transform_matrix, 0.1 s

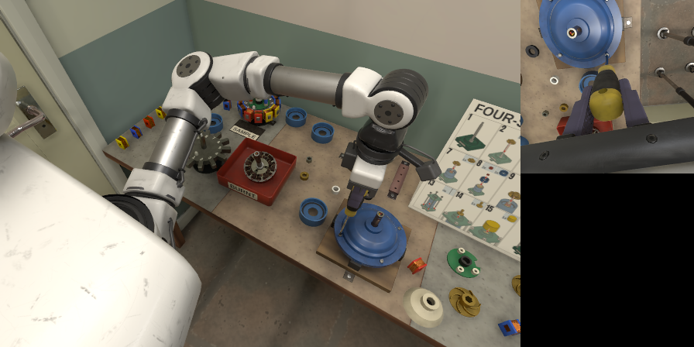R 581 -250 1026, -1 0 -100, -99 -12 1, 30. Base. Camera 199 -266 1499, 54 34 -77, 53 -85 -1
matrix: 0.118 -0.993 -0.006 0.581 -0.993 -0.118 -0.002 -0.250 0.002 0.006 -1.000 1.026; gripper: 0.030
base: 0.000 0.000 0.000

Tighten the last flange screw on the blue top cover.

matrix: -0.395 -0.919 -0.006 0.583 -0.919 0.395 0.001 -0.250 0.002 0.006 -1.000 1.023; gripper: 0.020
